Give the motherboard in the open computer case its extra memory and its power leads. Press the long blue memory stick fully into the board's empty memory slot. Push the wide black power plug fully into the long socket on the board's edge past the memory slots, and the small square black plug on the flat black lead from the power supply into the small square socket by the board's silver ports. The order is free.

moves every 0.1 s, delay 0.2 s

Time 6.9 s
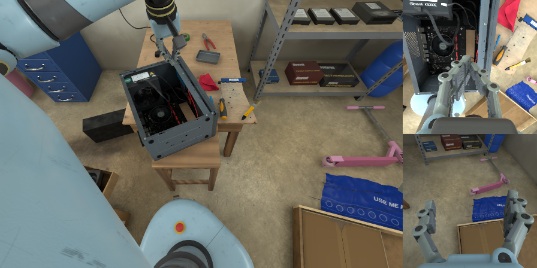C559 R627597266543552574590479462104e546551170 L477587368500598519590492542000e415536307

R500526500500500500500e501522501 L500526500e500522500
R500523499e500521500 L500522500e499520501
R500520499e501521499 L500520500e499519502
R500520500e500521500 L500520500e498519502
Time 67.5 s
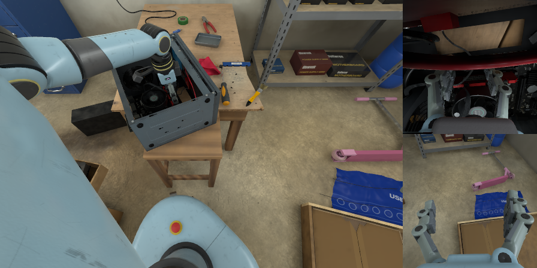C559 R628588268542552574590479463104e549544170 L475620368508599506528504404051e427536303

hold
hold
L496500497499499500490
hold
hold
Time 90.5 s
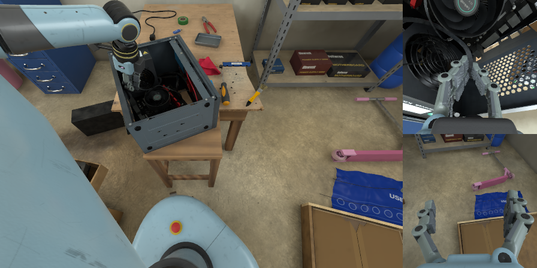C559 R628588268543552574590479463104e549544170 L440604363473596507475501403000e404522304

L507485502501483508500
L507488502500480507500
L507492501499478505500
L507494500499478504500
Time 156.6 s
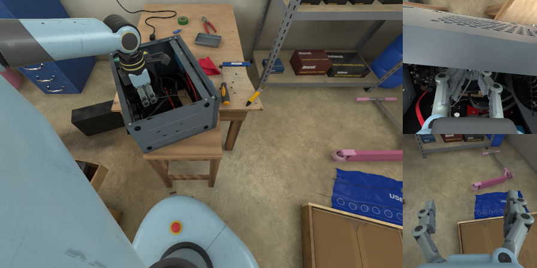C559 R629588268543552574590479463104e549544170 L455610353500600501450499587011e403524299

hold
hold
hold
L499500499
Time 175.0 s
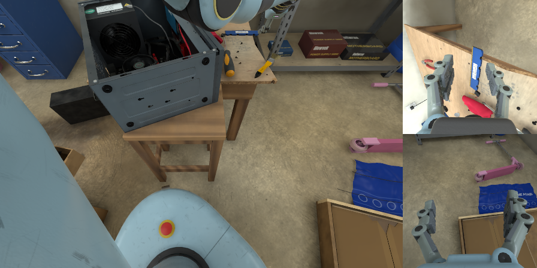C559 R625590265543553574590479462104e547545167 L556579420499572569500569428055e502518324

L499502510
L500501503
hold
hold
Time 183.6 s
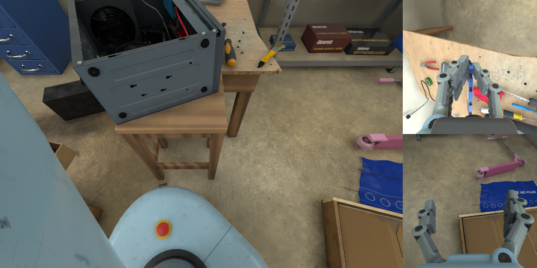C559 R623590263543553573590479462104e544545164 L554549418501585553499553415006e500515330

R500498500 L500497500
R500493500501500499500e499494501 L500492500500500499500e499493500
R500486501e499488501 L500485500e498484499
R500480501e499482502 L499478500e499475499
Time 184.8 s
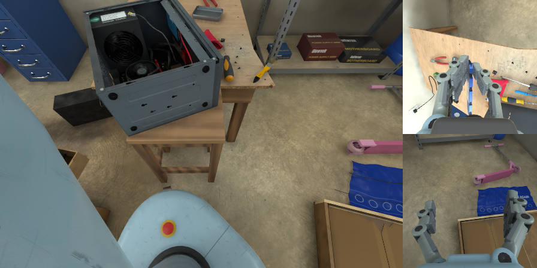C560 R627584263544551574590479462104e548543164 L558543418502584553500554416006e503506329

R499478500e499480501 L499479499e499472498
R499480500e498479501 L500480500e499472499
R500480500e499480501 L500480500e500471499
R500480499e499480500 L500480500e500472499
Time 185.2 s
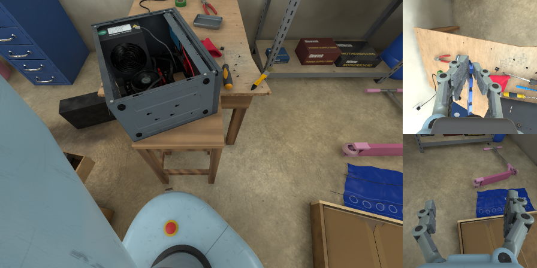C559 R625588268543551574590479463104e546547169 L554547422501584554501554416006e500506332

R500479499e499480500 L500479500e500472499
R499481499e499480501 L499480499e500472499
R499480500e499479501 L499480499e500471499
R499479499e499479501 L500479499e500469499
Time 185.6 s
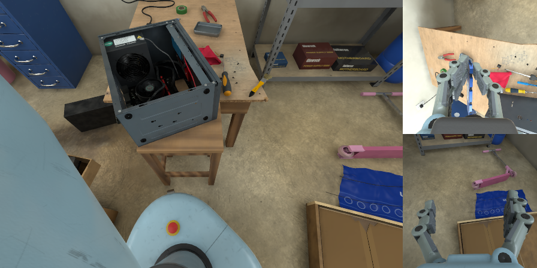C559 R627583264543552574590479462104e548542166 L558541419502585553500553415006e504498329

R500480499e499479501 L500480500e501468500
R500484499e499479502 L500483500e501468500
R499489500e499483503 L499490499e501473500
hold
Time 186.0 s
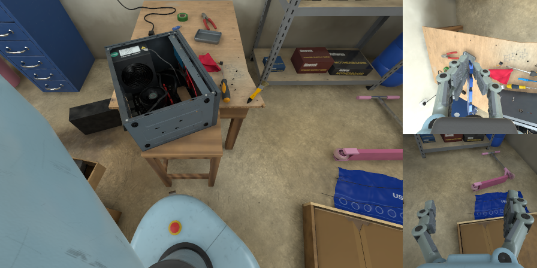C560 R625589269543552574590479463104e545546170 L555547423501585553500553415006e501497333

hold
R500500499499500501500
L500497500500500500500
R500498500500500500500
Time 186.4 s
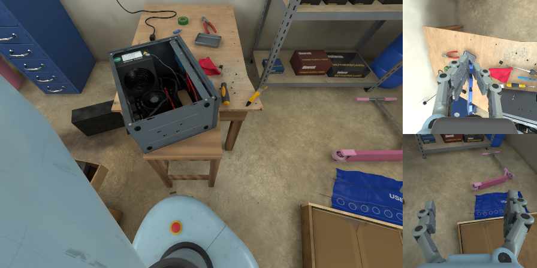C559 R628588268542552574590479463104e549544170 L558547422501585553500553415006e505495332

hold
L497500497499501501500
L492502493499503501500
L483505484497507502500
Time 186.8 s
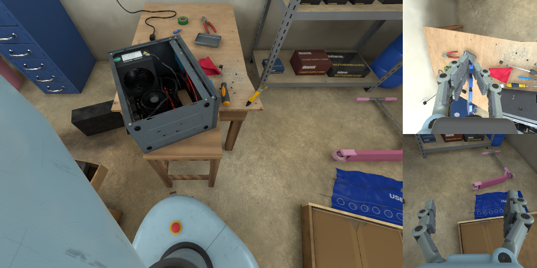C559 R628588268542552574590479463104e549544170 L558547421501585553500553415006e504495332

L474508475495511503500
L467511468493514504500
L463513464493515505500
L461513462492516505500
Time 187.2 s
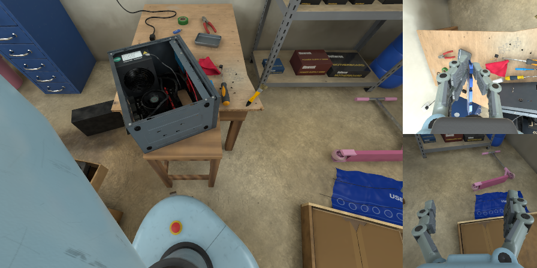C559 R628588268542552574591479463104e549544170 L546551410505589545483546413006e494513326

L461514462492516505500
L461514463492516505500
L461514462491516506500
L461513462491516506500
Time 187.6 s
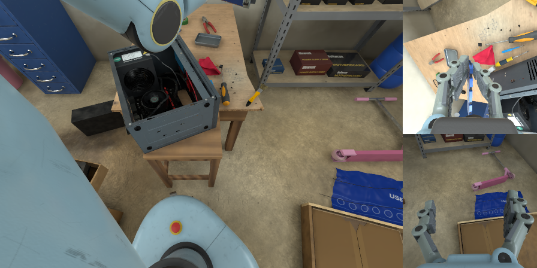C559 R629588268542552574591479463104e549544170 L530557394509594534460535415006e477528319

L461514462491516505500
L461514462491516505500
L460514462492516505500
L461514463492516505500
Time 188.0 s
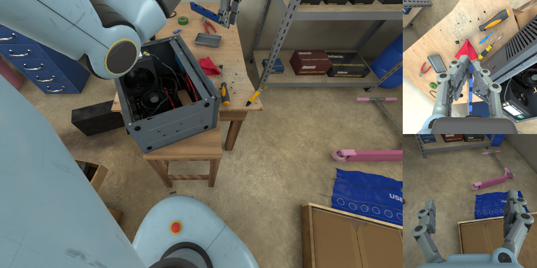C559 R628588268542552574591479463104e549544170 L516562380509597523442523422006e458534315

L461514462491517506500
L461514462491517506500
L461514462491516505500
L460515462491516505500
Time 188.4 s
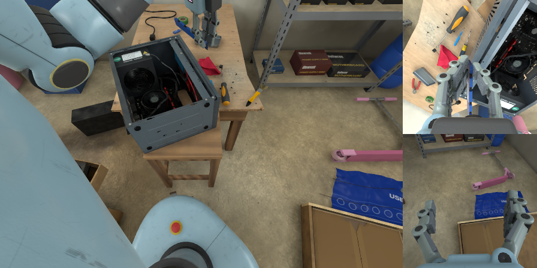C559 R629588268542552574591479463104e549544170 L500567364505599510424511436006e439535310

L461516463491516505500
L466524469490514504500
L473533478489511504500
L483541489488507503500
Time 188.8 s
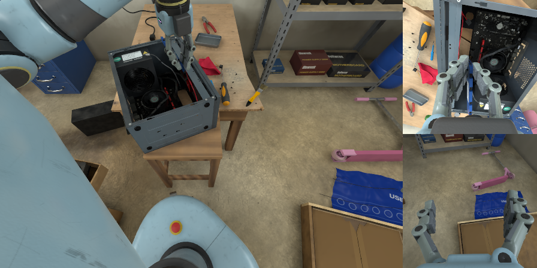C559 R629588268542552574591479463104e549544170 L483577348499600495410497456006e421532306

L492543498489504501500
L497536502492501500500
L498527502495500500500
L499515501
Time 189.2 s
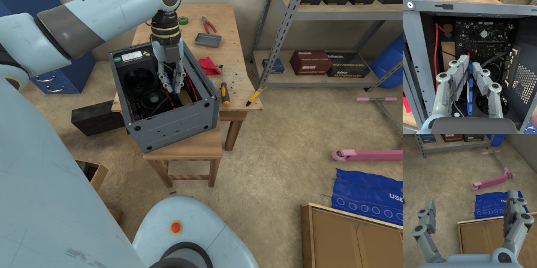C559 R629588268542552574590479463104e549544170 L480592347497598482408490461006e424534303

hold
L500500500500500500500
hold
L500499500
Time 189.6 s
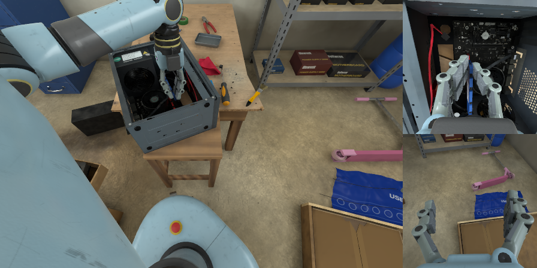C559 R628588268542552574590479463104e549544170 L480596347497598479408489462006e425535303

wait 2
L500508502499501501500
L500517504498501501500
L500522504497500501500
L500521504498500501500
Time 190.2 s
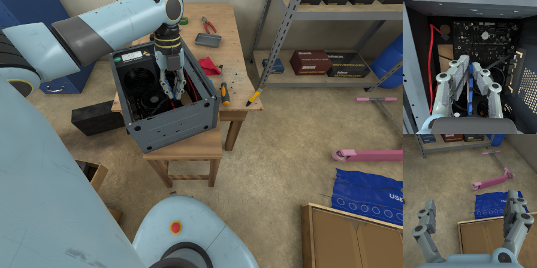C559 R628588268542552574590479463104e549544170 L480598348496598478408488463006e428536303

L500520504498501501500
L500519504498501501500
L500512503
hold
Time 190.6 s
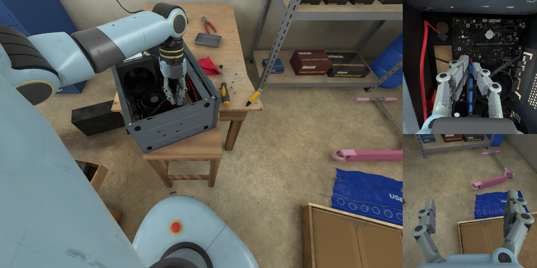C559 R629588268542552574590479463104e549544170 L480609349495596474408485464006e434537304

hold
hold
hold
L499502500
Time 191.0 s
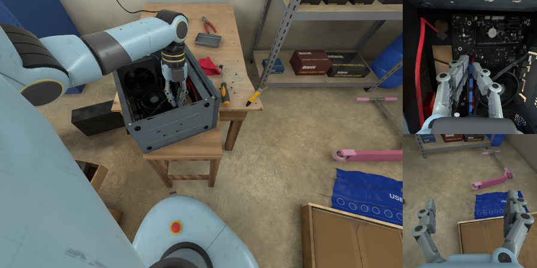C559 R628588268542552574590479463104e549544170 L480610350494596474408485464006e435537304

L499504500
L500506500499500500500
L500506500
L500506500
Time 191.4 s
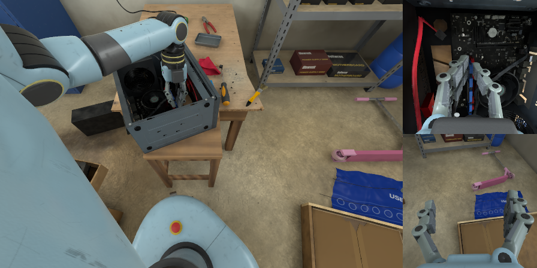C559 R628588268542552574590479463104e549544170 L480611350494596473408485464006e436538304

L500504501
L500502502
L499501502
L499500502
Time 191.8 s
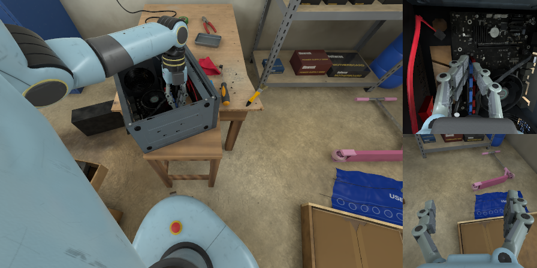C559 R629588268542552574590479463104e549544170 L480613350494596473408485464006e437538304

hold
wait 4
L500499499
L500499497
L501500496
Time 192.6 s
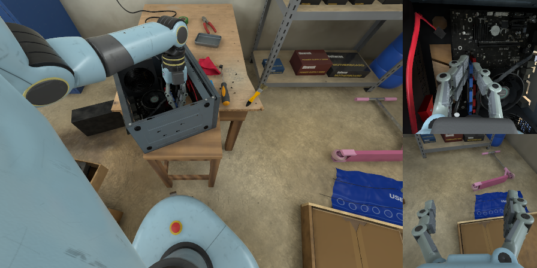C559 R628588268542552574590479463104e549544170 L480613351494596473408485464006e437538304

L501501498499500500500
L500502500
L499501501
L499500501
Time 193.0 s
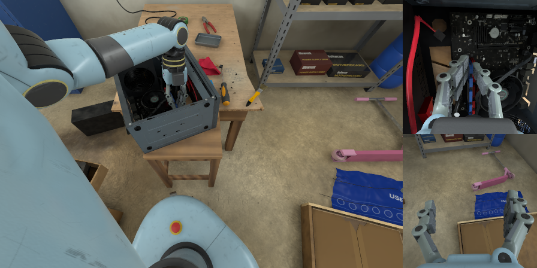C559 R629588268542552574590479463104e549544170 L480614350494596472408484464006e437538304

L499500502
hold
hold
hold
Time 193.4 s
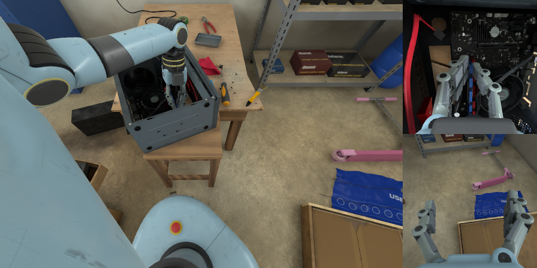C559 R629588268542552574590479463104e549544170 L480614350494596472408484464006e437538305

hold
hold
L500500500
hold
L500500501500500500505
hold
L500500500
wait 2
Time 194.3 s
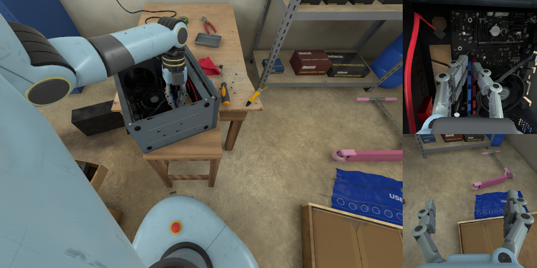C559 R628588268542552574590479463104e549544170 L479614351494596472408484464011e438538305

hold
L500500500501500500500
L500500501502500501500
L499500503504500502500
L498500504506500502500
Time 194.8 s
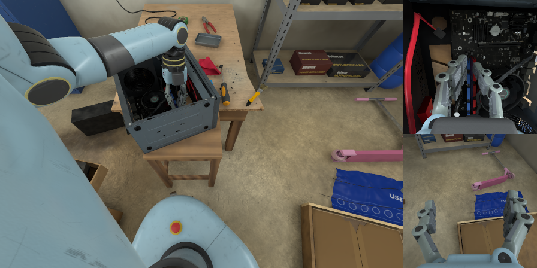C559 R628588268542552574590479463104e549544170 L479614350494596473408484464011e437538304

L498500504507500503500
L498500504508500503500
L498500505508500503500
L497500504507500503500
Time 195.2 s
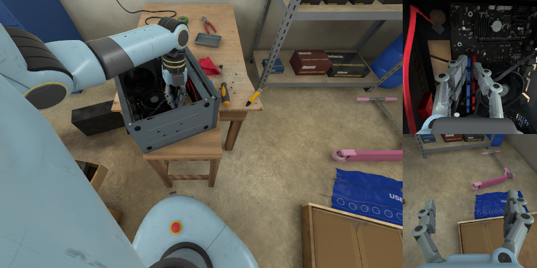C559 R629588268542552574590479463104e549544170 L479614352490598483409484463011e437539302

L499500504507500503500
L499500503505500502500
L499500502503500501500
L499500501502500501500
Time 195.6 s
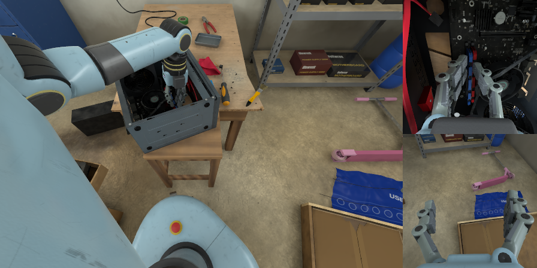C559 R629588268542552574590479463104e549544170 L478614354486599491409484461011e437540299

hold
hold
hold
hold
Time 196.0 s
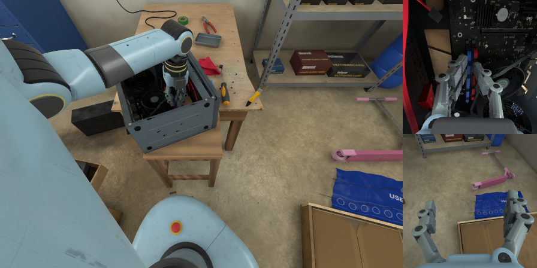C559 R629588268542552574590479463104e549544170 L478614354485599494409484461011e437540298

L500500500
L500501500
hold
L500500500
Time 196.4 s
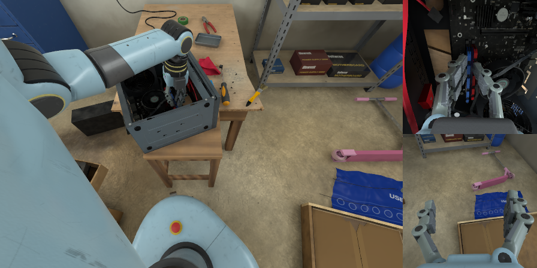C559 R628588268542552574590479463104e549544170 L478615354485599494409484461011e437540298

hold
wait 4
L500499500
L500499500500500500496
hold
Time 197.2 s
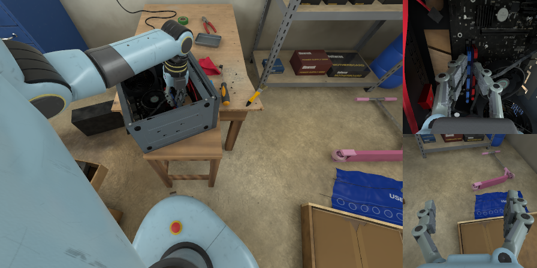C559 R629588268542552574590479463104e549544170 L478614354485599494409484461011e437540298

hold
L500500500500500500497
hold
hold
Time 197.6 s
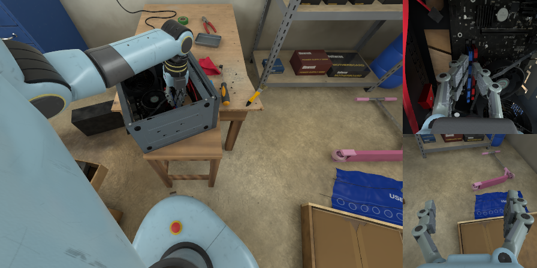C559 R628588268542552574590479463104e549544170 L478614354485599494409484461006e437540298

hold
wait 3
L500498500
L501497499499499500500
L501497499498499500500
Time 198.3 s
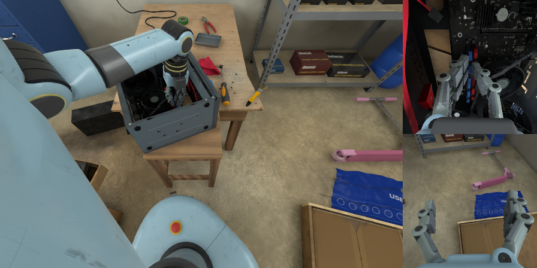C559 R628588268542552574590479463104e549544170 L478614354485599493409484461006e437540298

L501498499498499499500
hold
hold
hold
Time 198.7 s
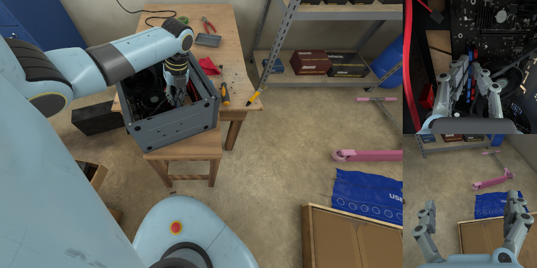C559 R628588268542552574590479463104e549544170 L478613354486599491410483460006e437540299

hold
L500500499
hold
L501501499
L500501500
L500501500
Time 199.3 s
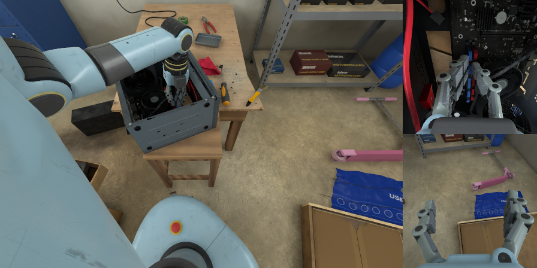C559 R628588268542552574590479463104e549544170 L478614354486599491410484460006e437540299

hold
L500500500
L500500501
hold
hold
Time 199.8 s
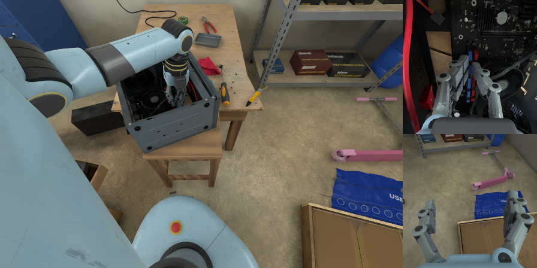C559 R629588268542552574590479463104e549544170 L478614354486599491410484460006e437540299

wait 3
L499499500
L499500501
L499500501
hold
